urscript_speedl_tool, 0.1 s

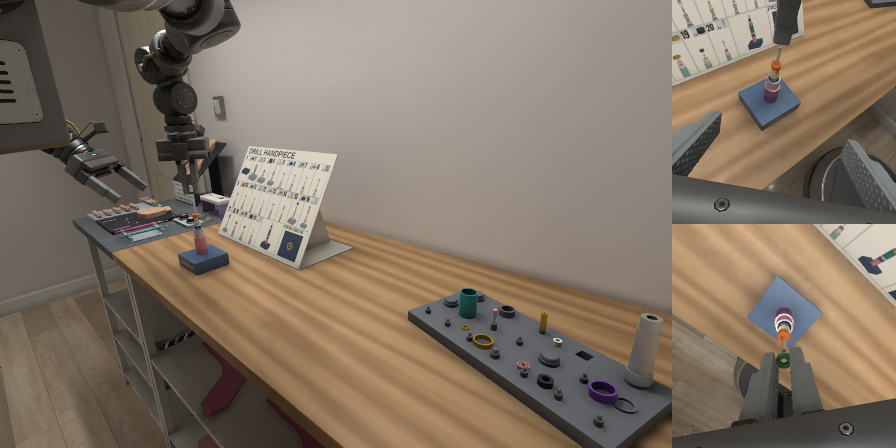R -364 185 902, 0 100 0, 100 0 10, 12. L -506 180 883, 74 68 -1, -2 0 -100, 110. Camera 390, -2 31 95, 100 5 0

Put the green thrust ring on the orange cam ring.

speedl(in_tool([0.001, -0.001, 0.056, 0.00, 0.00, -0.04]), a=5) # right
rq_move(234) # right
speedl(in_tool([0.000, 0.000, 0.000, 0.00, 0.00, 0.00]), a=5) # left
rq_move(0) # left
